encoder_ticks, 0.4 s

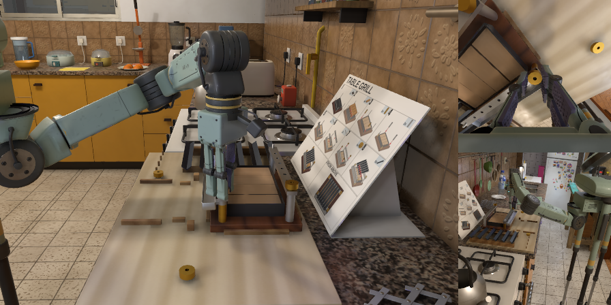R joints -22 108 70 97 -111 -107 150, 640 -233 103, 0 0 -100, -78 -63 0, 23. Torso joints 580. Base. Camera 481 -860 401, 25 91 -34, 97 -26 1
1794,3276,2844,3146,784,832,3760,23,580,0,0,2048

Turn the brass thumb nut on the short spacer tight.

1775,3329,2887,3147,739,884,3372,33,580,0,0,2048
